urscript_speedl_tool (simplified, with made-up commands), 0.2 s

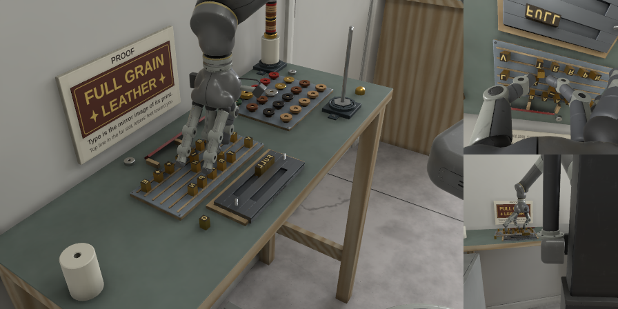R -42 569 877, -1 100 -3, -41 -3 -91, 20, tips 0 -22 176, 30 125 157, 0 21 178, -30 124 157. Base. Camera 631, -2 57 82, 100 3 0

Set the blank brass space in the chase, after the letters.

speedl(in_tool([0.002, -0.001, 0.005, 0.00, 0.00, 0.00]), a=5)
rq_move(222)
set_thumb([0.000, 0.000, 0.000])
set_index([0.000, 0.000, 0.000])
set_middle([0.000, 0.000, 0.000])
set_ring([0.000, 0.000, 0.000])
set_base([0.000, 0.000, 0.00])
